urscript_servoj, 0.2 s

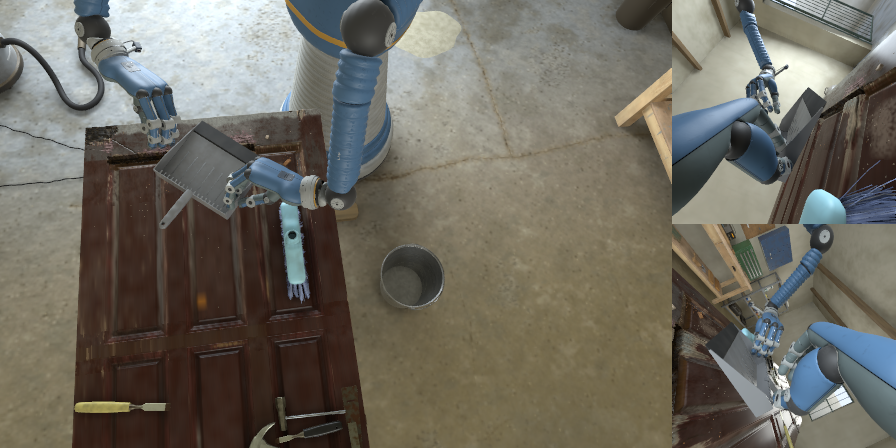R joints 109 20 24 76 67 -51 -173, 819 -62 1031, 51 51 -69, -21 85 48, 35, tips 26 44 198, 37 105 200, 7 105 200, -22 106 194. L joints 105 4 -14 81 -75 80 -7, 797 193 938, 59 -42 -69, 6 88 -48, 0, tips 27 -60 197, 35 -83 199, 8 -86 201, -22 -81 193. Torso joints 354. Camera 1079 650 2160, -30 -15 -94, -60 80 6
servoj([1.9039, 0.3546, 0.4166, 1.3306, 1.1676, -0.8890, -3.0158]) # right
rq_move(196) # right
set_thumb([0.026, 0.044, 0.198]) # right
set_index([0.037, 0.105, 0.200]) # right
set_middle([0.007, 0.105, 0.200]) # right
set_ring([-0.022, 0.106, 0.194]) # right
servoj([1.8379, 0.0777, -0.2500, 1.4059, -1.3005, 1.3881, -0.1157]) # left
rq_move(255) # left
set_thumb([0.027, -0.060, 0.197]) # left
set_index([0.035, -0.083, 0.199]) # left
set_middle([0.008, -0.086, 0.201]) # left
set_ring([-0.022, -0.081, 0.193]) # left
set_torso([0.354])

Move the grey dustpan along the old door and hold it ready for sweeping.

set_middle([0.007, 0.106, 0.200]) # right
servoj([1.8336, 0.0827, -0.2472, 1.4013, -1.3013, 1.3955, -0.1124]) # left
rq_move(254) # left
set_thumb([0.030, -0.091, 0.185]) # left
set_index([0.035, -0.064, 0.191]) # left
set_middle([0.009, -0.070, 0.192]) # left
set_ring([-0.022, -0.080, 0.193]) # left
